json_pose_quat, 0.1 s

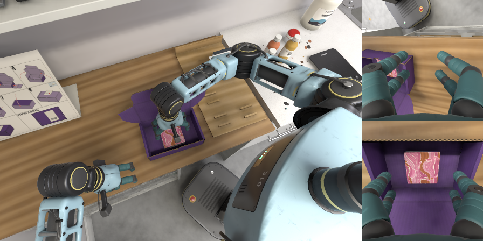R 402 2 1018, 0 0 -100, 53 85 0, 99, tips 19 -58 132, 19 57 132, -19 57 132, -19 -58 132. L 398 234 1050, -13 -22 -97, 51 82 -26, 46, tips 18 31 131, 19 -31 131, -19 -31 131, -19 31 131. Base. Camera 231 158 1638, 24 -30 -92, -77 -64 1
{"right": {"position": [0.402, 0.002, 1.018], "rotation": [0.002, 0.274, 0.962, 0.000], "gripper": 0.099, "thumb": [0.019, -0.058, 0.132], "index": [0.019, 0.057, 0.132], "middle": [-0.019, 0.057, 0.132], "ring": [-0.019, -0.058, 0.132]}, "left": {"position": [0.398, 0.234, 1.050], "rotation": [0.032, -0.271, -0.954, 0.126], "gripper": 0.046, "thumb": [0.018, 0.031, 0.131], "index": [0.019, -0.031, 0.131], "middle": [-0.019, -0.031, 0.131], "ring": [-0.019, 0.031, 0.131]}, "base": [0.000, 0.000, 0.000]}

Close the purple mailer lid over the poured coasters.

{"right": {"position": [0.402, 0.002, 1.019], "rotation": [0.001, 0.275, 0.962, -0.002], "gripper": 0.104, "thumb": [0.019, -0.060, 0.131], "index": [0.019, 0.059, 0.131], "middle": [-0.019, 0.059, 0.131], "ring": [-0.019, -0.060, 0.131]}, "left": {"position": [0.398, 0.233, 1.050], "thumb": [0.019, 0.031, 0.131], "middle": [-0.019, -0.032, 0.131]}}
